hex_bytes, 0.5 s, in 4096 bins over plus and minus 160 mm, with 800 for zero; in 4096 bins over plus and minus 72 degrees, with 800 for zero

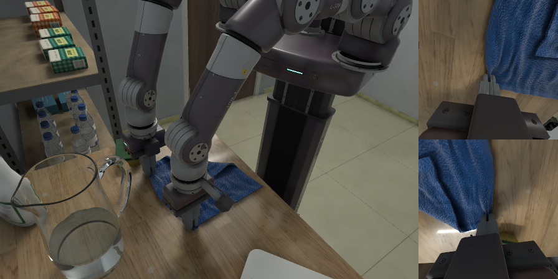R -145 516 524, 0 100 -1, -78 0 -63, 4. L -27 517 365, 0 100 0, 78 0 63, 4. Camera 532, 2 62 79, 100 -3 0

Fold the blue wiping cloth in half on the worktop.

82A7F46337F080280FF0D7D281F627819807812F14
